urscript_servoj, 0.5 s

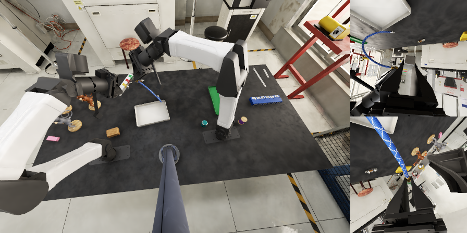R joints 44 17 79 37 65 17, 349 96 206, 18 77 -62, -68 55 49, 11. L joints 19 -35 126 41 76 -17, 303 187 188, 61 -47 -64, 65 76 6, 21. Camera -98 -11 625, 45 -8 -89, -18 -98 0
servoj([0.7673, 0.3024, 1.3819, 0.6380, 1.1272, 0.2905]) # right
rq_move(218) # right
servoj([0.3269, -0.6194, 2.1922, 0.7192, 1.3237, -0.2950]) # left
rq_move(182) # left

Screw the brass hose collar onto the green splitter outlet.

servoj([0.7357, 0.3376, 1.3626, 0.6260, 1.0328, 0.3214]) # right
rq_move(252) # right
servoj([0.3227, -0.6195, 2.1920, 0.7220, 1.3311, -0.2935]) # left
rq_move(216) # left
